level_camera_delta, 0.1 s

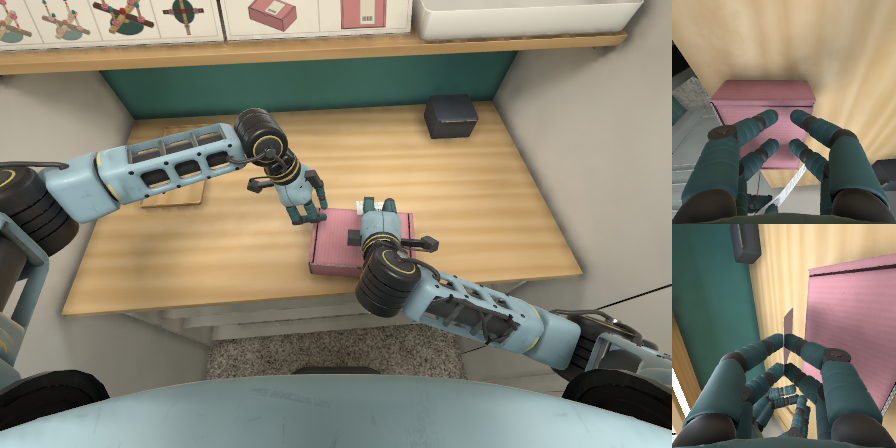R 78 486 308, 6 56 83, -4 83 -56, 0, tips 19 -6 131, 19 6 130, -19 5 130, -19 -6 130. L -46 529 340, 31 95 1, 6 -3 100, 12, tips 19 14 131, 19 -14 131, -19 -13 131, -19 13 131. Base. Head 0 60. Camera 647, 0 86 50, 100 0 0

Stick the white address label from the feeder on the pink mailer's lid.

R497499499500500500500t500513494i500484492m500487493r500518490 L497499499500500500499t500500500i500500500m500500500r500500500 B500501500
